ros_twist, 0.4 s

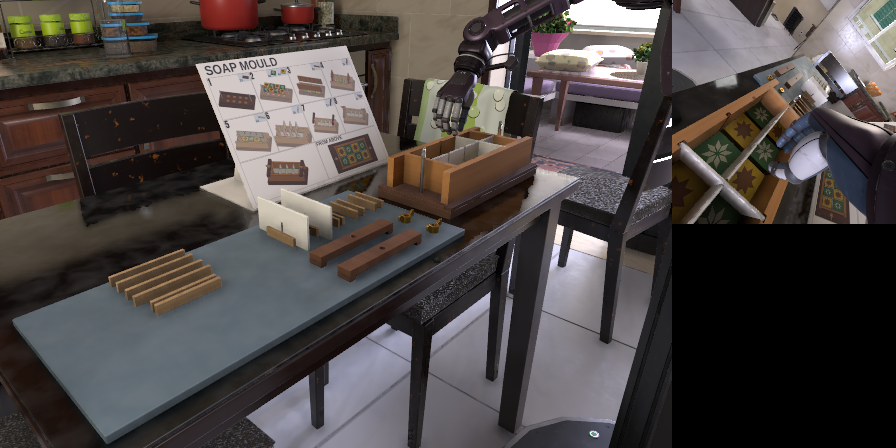R 150 -503 881, 1 -3 -100, 82 57 -1, 20, tips 12 23 104, 17 56 105, 3 55 105, -10 56 102, -23 58 92. Base. Camera 719 471 1166, -27 -87 -42, -96 30 -1

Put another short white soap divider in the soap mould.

twist: {linear: {x: 0.220, y: 0.077, z: 0.039}, angular: {x: 0.00, y: 0.00, z: 0.02}}
gripper: {position: 0.020}
thumb: {thumb_x: 0.000, thumb_y: 0.000, thumb_z: 0.000}
index: {index_x: 0.000, index_y: 0.000, index_z: 0.000}
middle: {middle_x: 0.000, middle_y: 0.000, middle_z: 0.000}
ring: {ring_x: 0.000, ring_y: 0.000, ring_z: 0.000}
little: {little_x: 0.000, little_y: 0.000, little_z: 0.000}
cmd_vel: {linear: {x: 0.000, y: 0.000}, angular: {z: 0.000}}
